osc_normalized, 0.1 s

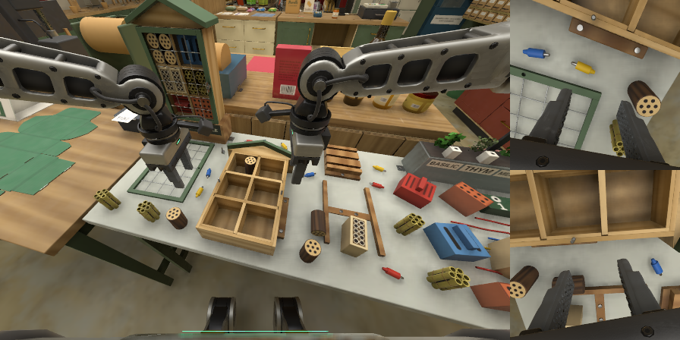R 387 -97 138, -2 0 -100, 100 -9 -2, 48. L 394 180 115, 0 0 -100, -99 11 0, 50. Base. Head 0 49. Camera 118 0 443, 66 0 -75, 0 -100 0

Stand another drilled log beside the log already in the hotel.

[-0.039, -0.029, -0.024, 0.000, 0.033, 0.225, 0.13, 0.000, 0.000, 0.000, 0.000, 0.000, 0.000, 0.09, 0.000, 0.000, 0.000, 0.000, 0.000]
